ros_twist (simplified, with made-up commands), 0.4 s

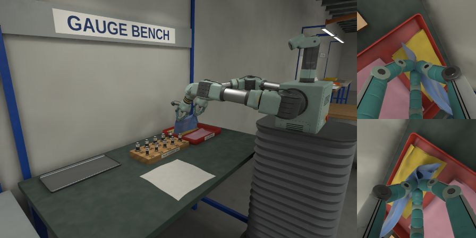R 748 -94 990, 50 0 -87, -87 0 -50, 4, tips 0 -8 146, 8 7 147, -9 7 147. L 747 103 991, 50 -1 -86, 86 1 50, 4, tips 0 8 146, 9 -7 147, -8 -7 147. Base. Camera -192 1156 1372, 64 -72 -26, -75 -67 0

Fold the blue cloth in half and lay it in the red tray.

right_twist: {linear: {x: -0.066, y: 0.001, z: -0.018}, angular: {x: 0.00, y: 0.00, z: 0.00}}
right_gripper: {position: 0.000}
right_thumb: {thumb_x: 0.000, thumb_y: 0.000, thumb_z: 0.000}
right_index: {index_x: 0.000, index_y: 0.000, index_z: 0.000}
right_middle: {middle_x: 0.000, middle_y: 0.000, middle_z: 0.000}
left_twist: {linear: {x: -0.068, y: -0.001, z: -0.020}, angular: {x: 0.00, y: 0.00, z: 0.00}}
left_gripper: {position: 0.000}
left_thumb: {thumb_x: 0.000, thumb_y: 0.000, thumb_z: 0.000}
left_index: {index_x: 0.000, index_y: 0.000, index_z: 0.000}
left_middle: {middle_x: 0.000, middle_y: 0.000, middle_z: 0.000}
cmd_vel: {linear: {x: 0.000, y: 0.000}, angular: {z: 0.000}}
